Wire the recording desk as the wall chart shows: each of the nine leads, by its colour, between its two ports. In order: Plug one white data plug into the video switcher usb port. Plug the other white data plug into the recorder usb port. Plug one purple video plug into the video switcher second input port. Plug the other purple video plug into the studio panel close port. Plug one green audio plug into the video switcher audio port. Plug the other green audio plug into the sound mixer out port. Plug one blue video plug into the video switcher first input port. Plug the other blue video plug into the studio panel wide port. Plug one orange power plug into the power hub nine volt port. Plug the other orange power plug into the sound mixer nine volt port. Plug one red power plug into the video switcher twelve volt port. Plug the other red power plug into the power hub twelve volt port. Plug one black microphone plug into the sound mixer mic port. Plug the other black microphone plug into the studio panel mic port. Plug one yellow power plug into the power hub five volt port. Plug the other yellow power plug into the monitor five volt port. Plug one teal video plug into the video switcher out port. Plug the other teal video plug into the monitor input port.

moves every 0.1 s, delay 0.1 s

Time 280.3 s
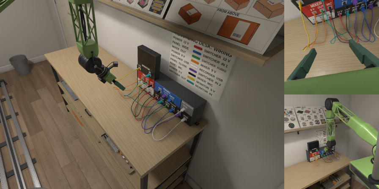C540 R465661465544582537564500423104e432494438

hold
hold
hold
hold
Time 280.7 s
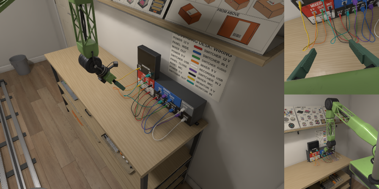C540 R465661465544582537564500423104e432494438

hold
hold
hold
hold
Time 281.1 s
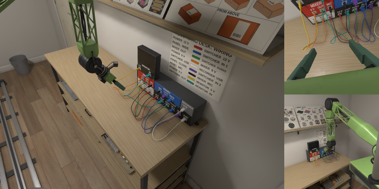C540 R465661465544582537564500423104e432494438

done
